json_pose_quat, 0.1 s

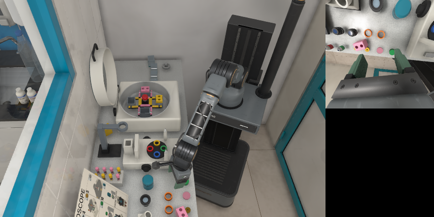R 628 -76 186, 12 -13 -98, -75 -66 -1, 69. Base. Camera 1141 101 1228, -60 -28 -75, -41 91 0
{"arm": {"position": [0.628, -0.076, 0.186], "rotation": [0.035, 0.908, -0.408, 0.084], "gripper": 0.069}, "base": [0.000, 0.000, 0.000]}

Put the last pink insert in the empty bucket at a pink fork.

{"arm": {"position": [0.674, -0.039, 0.170], "rotation": [0.039, 0.913, -0.396, 0.090]}}
